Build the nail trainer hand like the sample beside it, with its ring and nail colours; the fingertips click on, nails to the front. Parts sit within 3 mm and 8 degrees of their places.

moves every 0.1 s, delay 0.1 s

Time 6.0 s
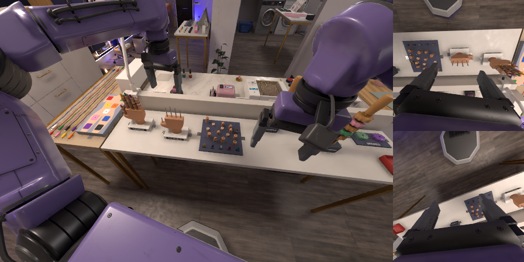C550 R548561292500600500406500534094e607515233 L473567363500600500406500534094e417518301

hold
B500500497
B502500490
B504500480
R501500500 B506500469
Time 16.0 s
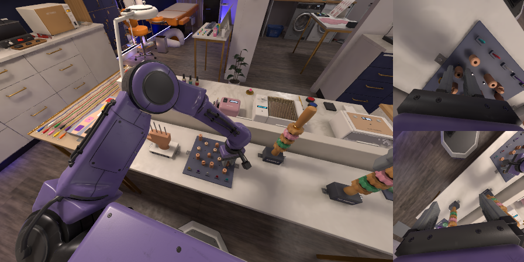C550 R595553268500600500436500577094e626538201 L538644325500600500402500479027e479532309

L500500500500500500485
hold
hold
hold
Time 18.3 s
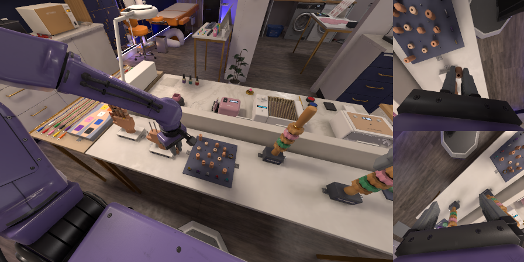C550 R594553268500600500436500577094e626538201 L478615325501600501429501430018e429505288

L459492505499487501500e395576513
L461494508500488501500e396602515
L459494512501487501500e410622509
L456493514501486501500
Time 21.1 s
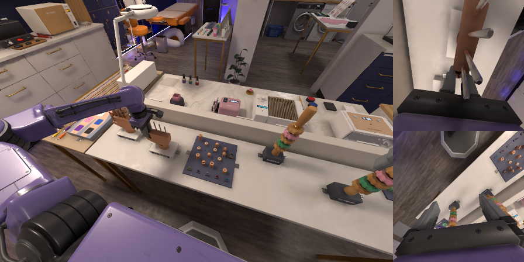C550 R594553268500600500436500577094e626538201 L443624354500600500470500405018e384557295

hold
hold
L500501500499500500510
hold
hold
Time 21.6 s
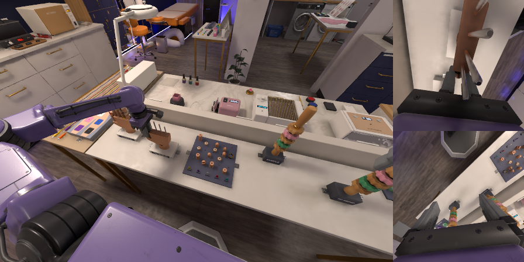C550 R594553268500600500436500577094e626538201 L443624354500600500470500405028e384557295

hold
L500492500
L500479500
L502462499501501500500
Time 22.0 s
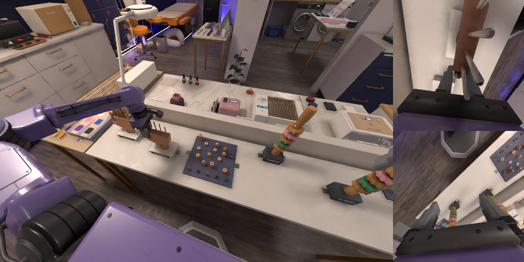C550 R594553268500600500436500577094e626538201 L443623354500600500470500405028e385557295

L504447498500504500500
L511438495500510500500e503483499
L519434491500518500500
L530440487500524500500
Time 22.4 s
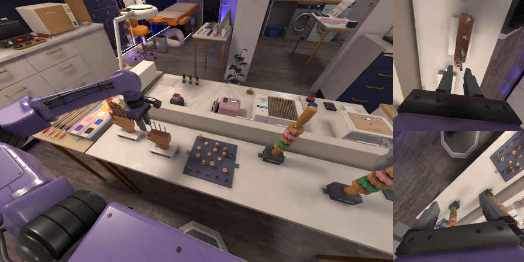C550 R594553268500600500436500577094e626538201 L444607353500600500465500406028e385554294

L542449482500529500500
L552463478500532500500
L560478474499534500500e529467517
L564493472499534500500e531473520
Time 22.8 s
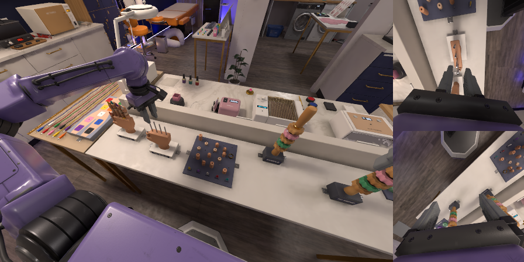C550 R594553268500600500436500577094e626538201 L457591348500600501438501422028e390543296

L565505472499534500500e534479523
L565514472500534499500e536483524
L564521472500534499500e539489527
L563526473500534499500e542492528
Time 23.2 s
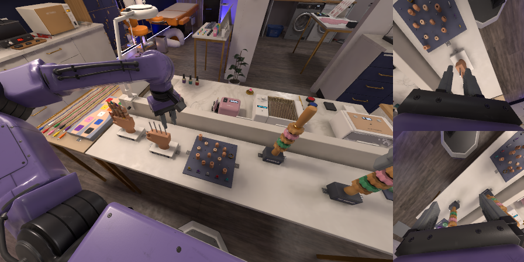C550 R594553268500600500436500577094e626538201 L477592339499600500413499450028e400535303

L562530474500534499500e545497529
L561534475499534499500e548501529
L559536475499534499500e550506529
L558539475499534499500e552511528
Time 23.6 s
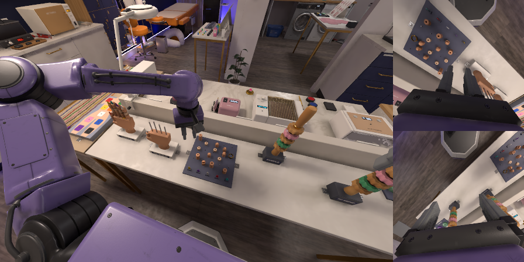C550 R594553268500600500436500577094e626538201 L497601331499600500401499485028e414533312

L557541476500534499500e553515526
L555543477500534499500e554521524
L554545477500534498500e555526521
L552547478500532498500e554530518
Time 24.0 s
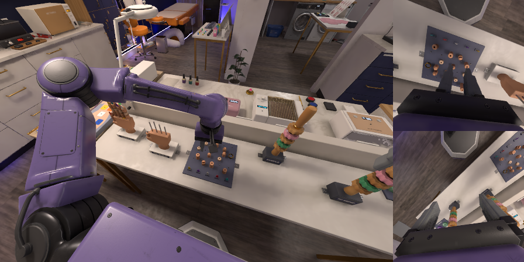C550 R594553268500600500436500577094e626538201 L514614324499600500402499522028e432536320

L550550479500529499500e555531514
L543549482500522499500e549531510
L534547486500514499500e540530507
L522537491500508499500e526523504
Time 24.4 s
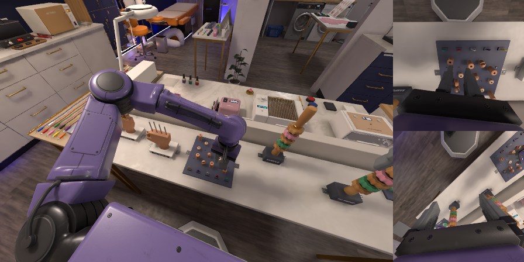C550 R594553268500600500436500577094e625538201 L529629317499600500413499550028e449545325

L512523495e514514502
L504511499e505507501
L501504500501500499500e500503501
hold
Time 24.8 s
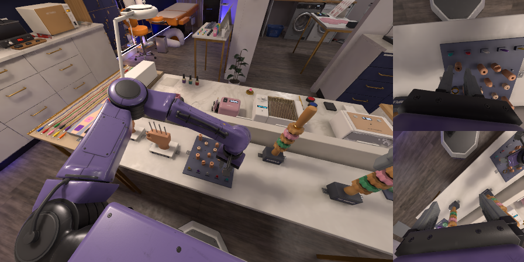C550 R594553268500600500436500577094e626538201 L534636315499600500416500554028e456551326

hold
L500500500
L500501500
L500507500
L500513500
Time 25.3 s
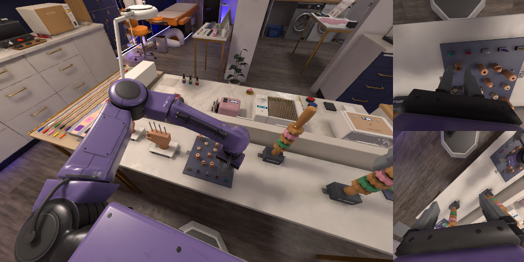C550 R594553268500600500436500577094e626538201 L534637315500600500416500554028e456551326

L500518500
L500518500
L500515500
L500510500
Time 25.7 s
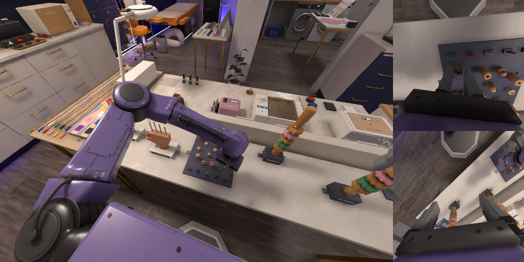C550 R594553268500600500436500577094e626538201 L534642315500600500416500554028e457554326

L500505500
hold
hold
L500500500500500500484
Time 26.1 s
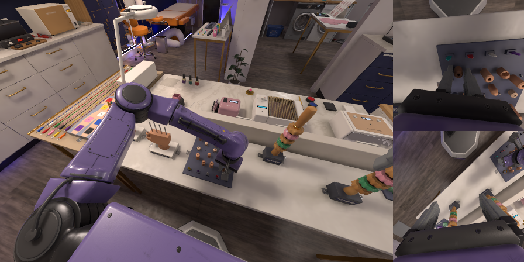C550 R594553268500600500436500577094e626538201 L534644315500600500416500554028e458555326

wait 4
L500500500500500500492
hold
hold
L499485500e494495500
L497470501500501500500e489487499
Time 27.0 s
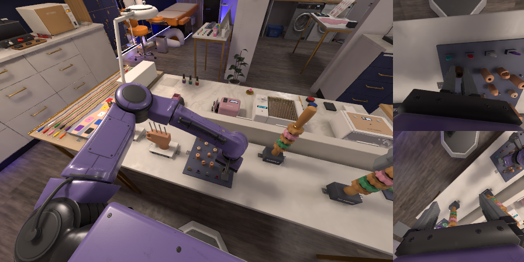C550 R594553268500600500436500577094e626538201 L534644315500600500416500554018e458555326

L491452504500506500500e479479498
L483443508500512500500e471476497
L476444510500519500500
L471449513499523500500
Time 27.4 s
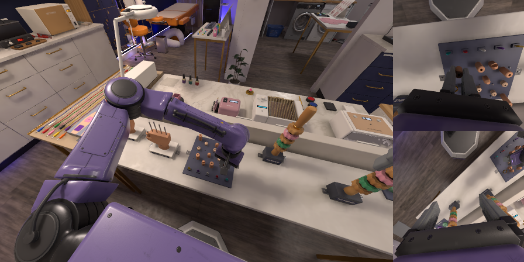C550 R594553268500600500436500577094e626538201 L532632316500600501418500558018e452550326

L467457515499526501500
L463461517500527501500
L461465518500527501500e455497494
L458468519500527501500e454502493
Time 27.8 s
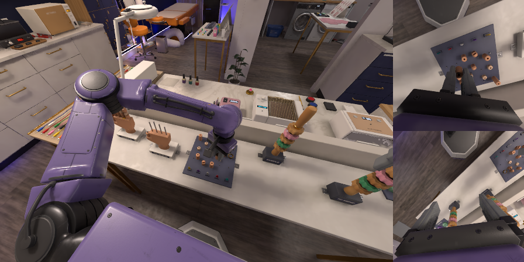C550 R594553268500600500436500577094e626538201 L522617321501600500436500577018e440544325

L457471520500527501500e454506492
L455474520500527501500
L454476521500527501500
L453478521500527501500
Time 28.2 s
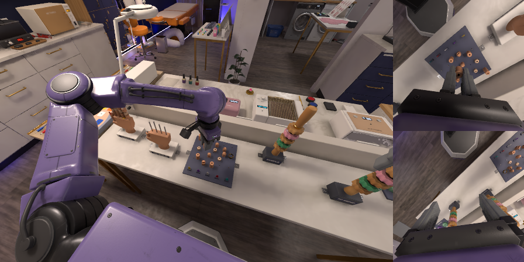C550 R594553268500600500436500577094e626538201 L509607327501600500461500592018e425545322

L453480521500527500500
L452482522500527500500e460513484
L451484523500527501500e463515484
L450486523500527501500
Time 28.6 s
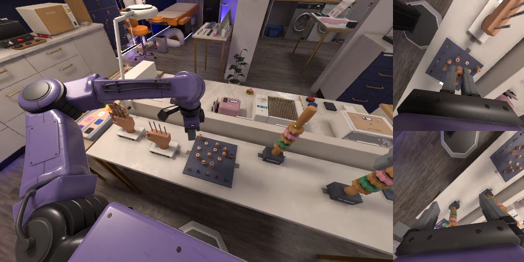C550 R594553268500600500436500577094e626538201 L495600333501600500489500599018e412548317

L448488524500527501500
L447491524500526501500
L450497523500520501500
L456503520500514501500
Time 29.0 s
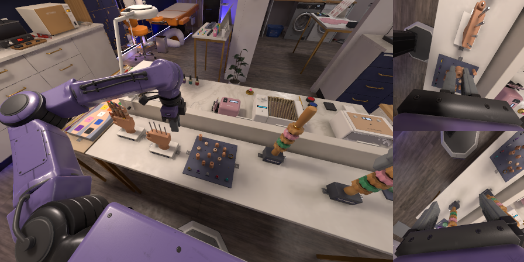C550 R594553268500600500436500577094e626538201 L479596341501600500518500598018e401553312

L470506513
L484505507
hold
hold
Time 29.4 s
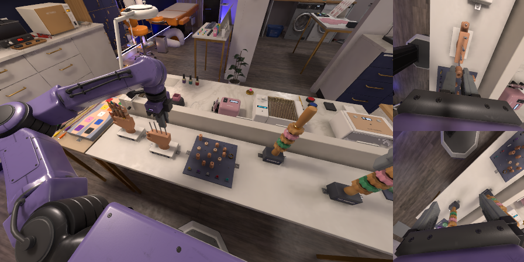C550 R595553268500600500436500577094e626538201 L468597346500600500530500596018e395556307

L500500500500500500500
hold
hold
L500501501
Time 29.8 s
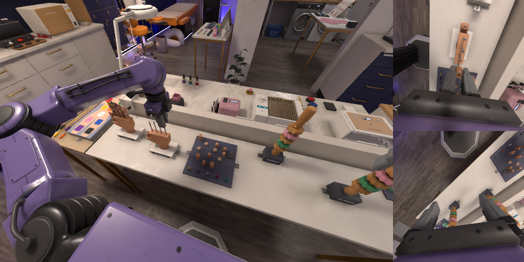C550 R594553268500600500436500577094e626538201 L467597346500600500530500595018e394556307

L501503501
L501507501
L500513500
L500521500
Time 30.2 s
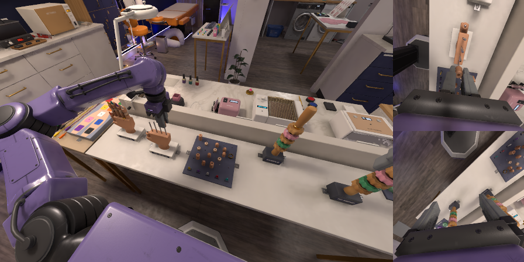C550 R594553268500600500436500577094e626538201 L467598346500600500530500595018e394556307

L500528500e497514500
L500532500e497515500
L500529500e498512500
L500523500
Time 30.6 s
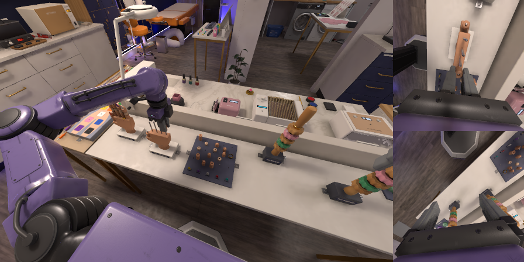C550 R594553268500600500436500577094e626538201 L467606346500600500530500595018e394559307

L500515499
L500508499
hold
L500501500
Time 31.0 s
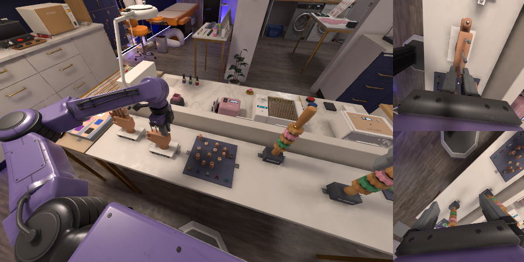C550 R594553268500600500436500577094e626538201 L467612346500600500530500595018e393561307

hold
hold
L500501500500500500510
hold
hold
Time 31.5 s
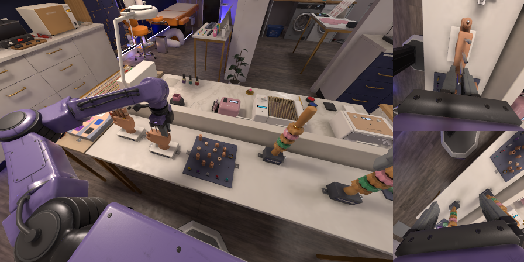C550 R594553268500600500436500577094e626538201 L467612346500600500530500595028e393561307

hold
L500492500
L501480500
L508475497
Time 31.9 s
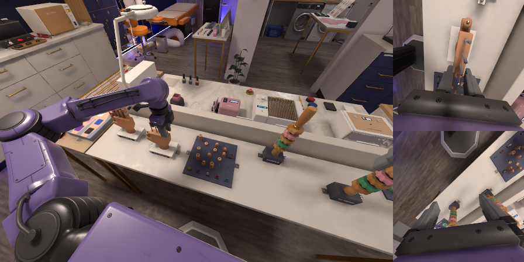C550 R594553268500600500436500577094e626538201 L467611346500600500530500595028e393561307

L521480493
L536496488
L548515484
L554531482e536503528
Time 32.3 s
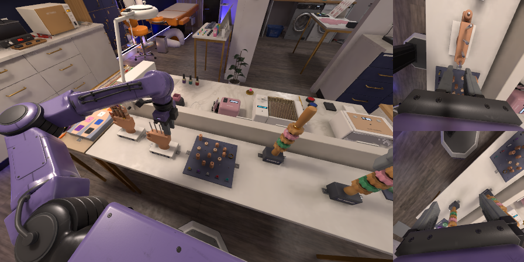C550 R594553268500600500436500577094e626538201 L474606344500600500530500595028e397558310

L555542481e537510528
L554548481
L551552481
L545552484
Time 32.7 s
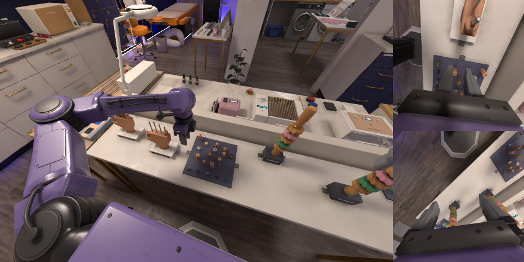C550 R594553268500600500436500577094e626538201 L491618338499600500530500595028e408559318

L535549487
L524538491e521517510
L513524495e510513505
hold
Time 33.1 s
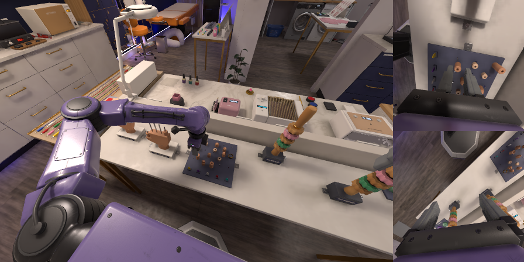C550 R594553268500600500436500577094e625538201 L502633334499600500530500595028e419564324

hold
hold
hold
L500504500
L501509499
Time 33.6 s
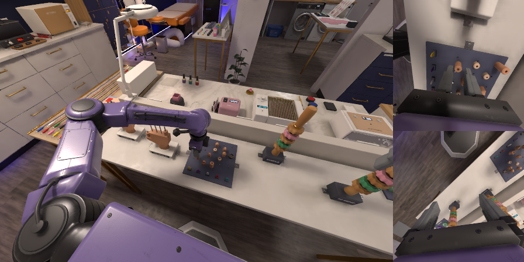C550 R594553268500600500436500577094e626538201 L503634334500600500530500595028e421566325

L501515499
L501519499
L500517500
L500513500
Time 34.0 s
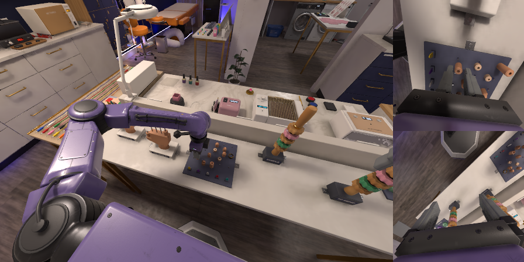C550 R594553268500600500436500577094e626538201 L503638334500600500530500595028e421567325

hold
L500503500
hold
L500500500500500500484
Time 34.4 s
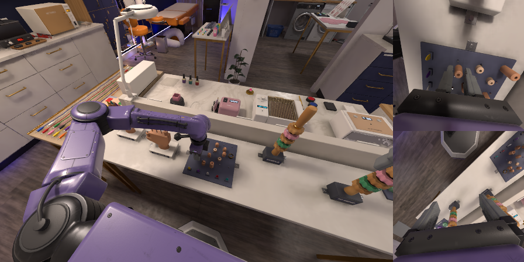C550 R594553268500600500436500577094e626538201 L503641334500600500530500595028e422568325

hold
hold
hold
L500500500500500500493
L500500500500500500504
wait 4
L499488500
L498474501e494490498
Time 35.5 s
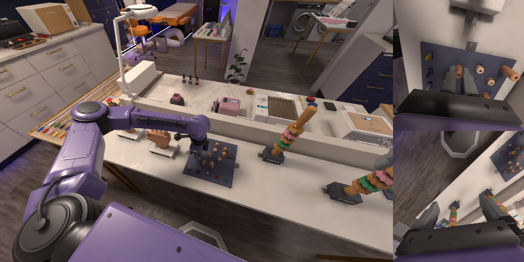C550 R594553268500600500436500577094e626538201 L503641334500600500530500595018e422568325

L493457503e490483496
L486447504e482478492
L478441507e478476489
L472441509
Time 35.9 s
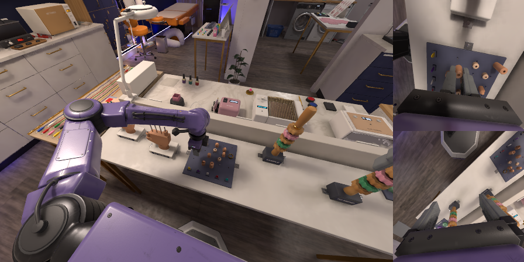C550 R594553268500600500436500577094e626538201 L502632334500600500530500595018e419565324

L466442511
L462445512
L458448514
L455451515
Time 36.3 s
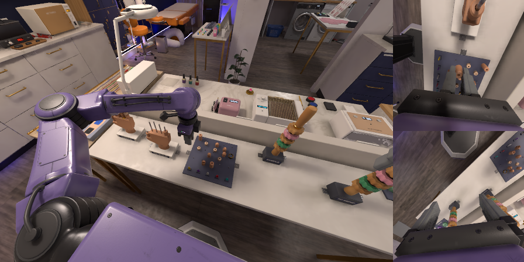C550 R594553268500600500436500577094e626538201 L492613338501600500530499595018e410557319

L453454516e469494477
L450457517
L448463518
L448472518
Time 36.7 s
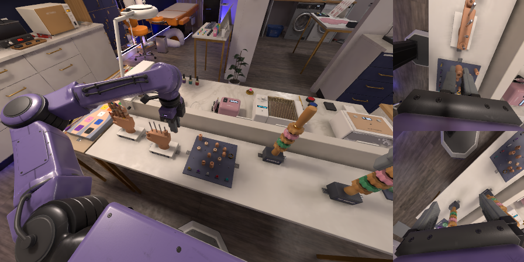C550 R594553268500600500436500577094e626538201 L478598343501600500530499595018e400554312

L457487514
L468501510
L482507506
hold
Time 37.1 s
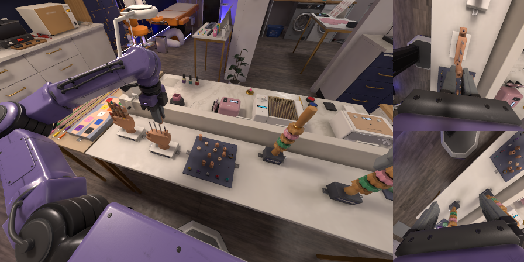C550 R595553268500600500436500577094e626538201 L464591347500600500530500595018e393555306

hold
hold
hold
hold
L500505500
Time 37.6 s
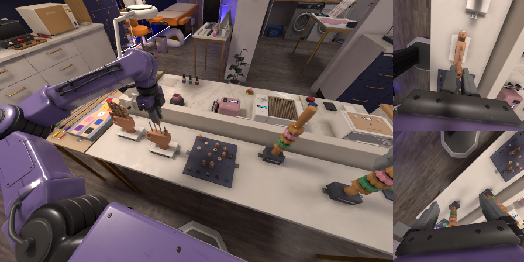C550 R594553268500600500436500577094e626538201 L462593348500600500530500595018e392556305

L500511500
L500522500
L500530499
L500536500
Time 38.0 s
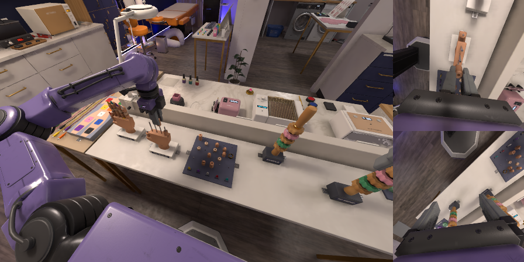C550 R594553268500600500436500577094e626538201 L462597348500600500530500596017e392557305

L500537500
L500531500
L500523500
L500513500
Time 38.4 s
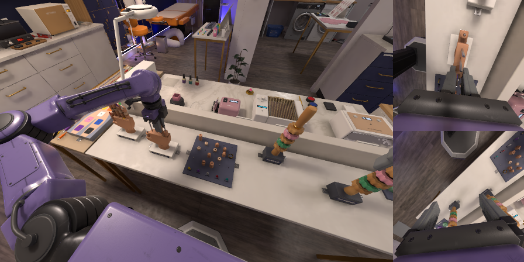C550 R594553268500600500436500577094e626538201 L462608348500600500530500595017e391560304

hold
hold
hold
hold
L500500500
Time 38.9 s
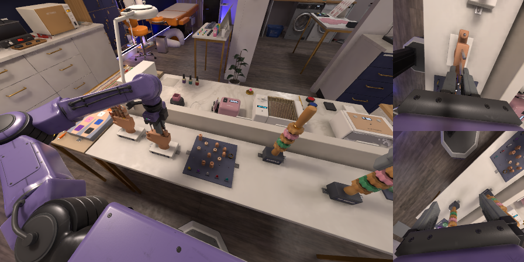C550 R594553268500600500436500577094e626538201 L462610348500600500530500595017e391561304

hold
hold
hold
L500500500500500500510
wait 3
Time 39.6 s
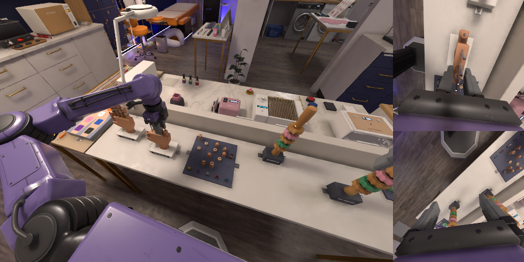C550 R594553268500600500436500577094e626538201 L462610348500600500530500595027e391561304

L500499500
L500489500
L501475500
L511462498
L524456496
L543465493
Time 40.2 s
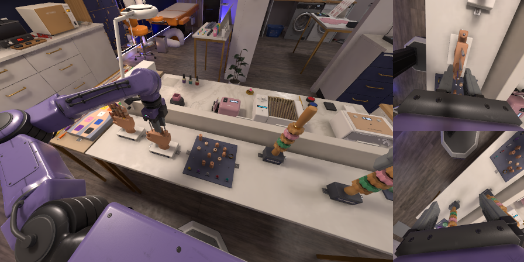C550 R594553268500600500436500577094e626538201 L462604348500600500530500596027e391559304

L557480491500500500506e537479528
L567499489e543484531
L570512489e548491532
L570522489
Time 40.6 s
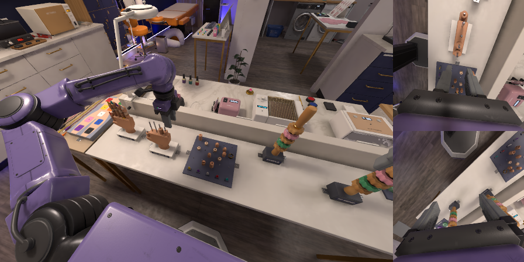C550 R594553268500600500436500577094e626538201 L477596346500600500530500595033e401552312

L569527489
L567532489
L566535489e555507522
L565537490e557513520
